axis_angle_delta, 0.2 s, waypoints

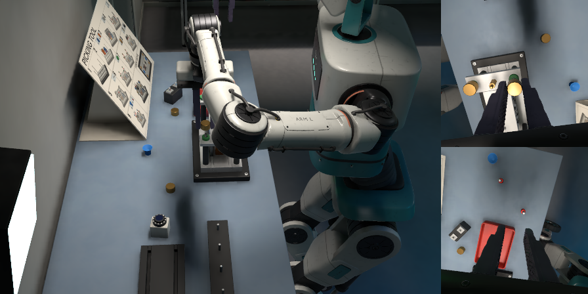R 399 -360 229, 0 0 -100, -98 -20 0, 32. L 408 95 173, 0 0 -100, 99 11 0, 24. Base. Camera 301 1118 981, 5 -76 -65, -100 -8 2

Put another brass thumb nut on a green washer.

right position: 0.0 0.0 0.0
left position: 0.0 0.1 -1.0; rotation: -0.09 -0.66 -0.75 0.1; gripper: 0.0
base: 0.0 0.0 0.0
